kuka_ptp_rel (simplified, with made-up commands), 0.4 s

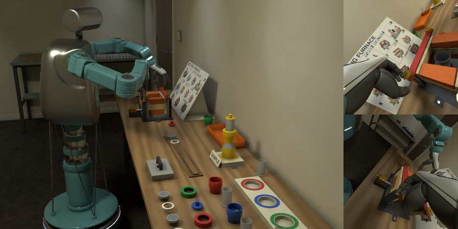R joints 79 51 -73 127 82 -61 -2, 389 -97 146, 0 0 -100, 26 97 0, 27, tips 16 26 124, 21 67 125, 4 70 125. L joints 98 44 -95 108 64 -56 43, 536 127 146, 0 0 -100, -87 50 0, 27, tips 16 -26 124, 21 -69 125, 4 -68 125. Torso joints 290. Base. Camera 122 -2001 699, 21 92 -32, 97 -22 -1

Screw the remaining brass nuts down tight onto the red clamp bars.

R: PTP_REL {A1 0.45, A2 -3.70, A3 -0.14, A4 -5.20, A5 0.59, A6 -0.54, A7 -2.23}
R: GRIP(27.1)
R: SET_middle({middle_x -0.5, middle_y -1.4, middle_z -0.1})
L: PTP_REL {A1 -0.56, A2 -3.06, A3 0.34, A4 -2.05, A5 -0.76, A6 -0.40, A7 1.15}
L: GRIP(26.1)
L: SET_thumb({thumb_x 1.2, thumb_y 0.0, thumb_z 0.5})
L: SET_index({index_x -0.4, index_y 1.6, index_z -0.5})
SET_base({forward 0.3, left -0.2, turn_left -0.05})
